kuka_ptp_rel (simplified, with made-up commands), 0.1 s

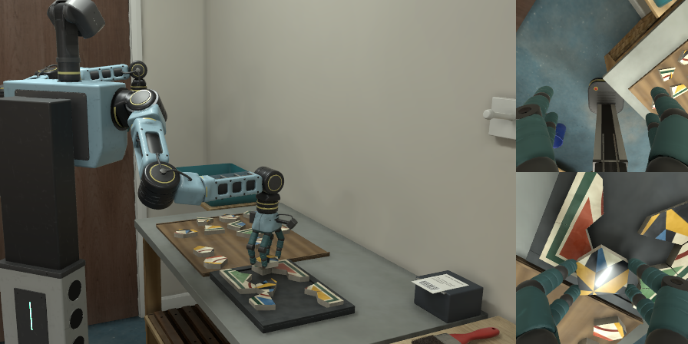R joints -52 24 60 108 -125 91 -28, 115 -580 63, 0 1 -100, -98 20 0, 58, tips 18 -36 131, 19 38 131, -19 37 131, -19 -35 131. L joints 99 20 -87 79 -83 98 -30, 511 54 326, 0 0 -100, 0 -100 0, 112, tips 19 66 131, 19 -66 131, -19 -66 131, -19 66 131. Torso joints 830. Base. Camera -1296 -1051 636, 92 33 -22, 34 -94 2

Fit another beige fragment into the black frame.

R: PTP_REL {A1 0.95, A2 0.36, A3 2.27, A4 -4.97, A5 -0.26, A6 -0.10, A7 -8.66}
R: GRIP(42.5)
L: PTP_REL {A1 -0.10, A2 0.02, A3 -0.06, A4 0.03, A5 -0.07, A6 -0.11, A7 -0.01}
SET_torso({t1 1.1})
